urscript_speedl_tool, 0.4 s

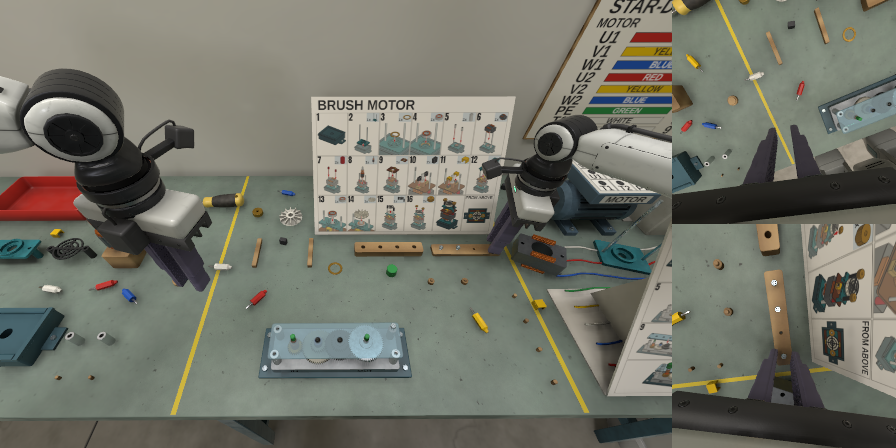R 350 501 394, 0 100 0, 26 0 97, 22. L -219 380 231, 0 100 0, 97 0 -25, 22. Base. Head 0 48. Camera 531, 0 74 67, 100 0 0

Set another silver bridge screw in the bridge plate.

speedl(in_tool([0.000, -0.001, 0.010, 0.00, 0.00, 0.00]), a=5) # right
rq_move(255) # right
speedl(in_tool([0.000, 0.000, 0.000, 0.00, 0.00, 0.00]), a=5) # left
rq_move(210) # left
set_base([0.000, 0.000, 0.000])
set_head([0.00, 0.00])
